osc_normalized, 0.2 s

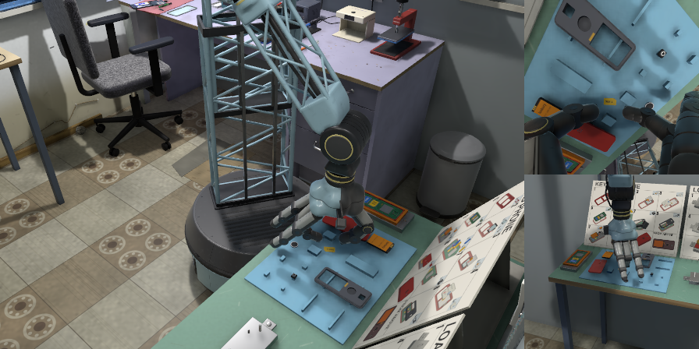R 741 -18 39, -1 -2 -100, -34 -94 2, 35, tips 0 -31 157, 30 121 160, 0 27 160, -30 125 157. Camera 1421 -356 798, -77 20 -61, 26 97 0

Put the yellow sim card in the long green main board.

[0.000, 0.004, -0.001, 0.008, -0.007, 0.001, 0.56, 0.000, -0.012, 0.011, 0.000, 0.000, 0.000, 0.000, -0.010, 0.005, 0.000, 0.000, 0.000]
